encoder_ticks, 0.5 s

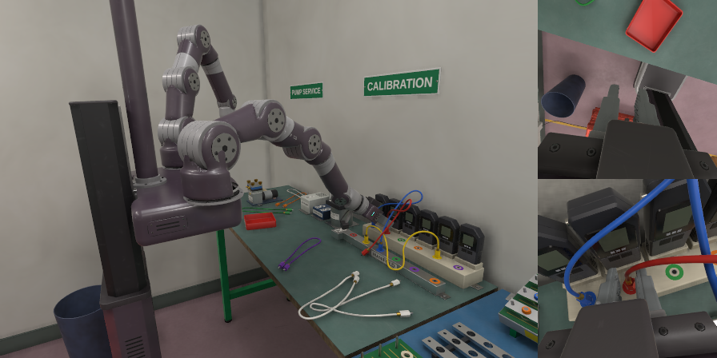R joints -19 74 30 38 -117 26 138, 703 -62 85, 79 -14 -59, -18 -98 0, 23. L joints 42 14 6 125 0 34 -36, 295 397 304, 0 0 -100, 10 -99 0, 23. Torso joints 819. Base. Camera -96 -831 533, 40 88 -25, 90 -42 -5
1835,2895,2392,2477,713,2343,3618,23,2523,2213,2122,3466,2053,2437,1635,23,819,0,0,2048

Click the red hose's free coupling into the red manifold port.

1825,2820,2438,2542,666,2366,3679,23,2525,2210,2129,3463,2053,2436,1634,23,819,0,0,2048
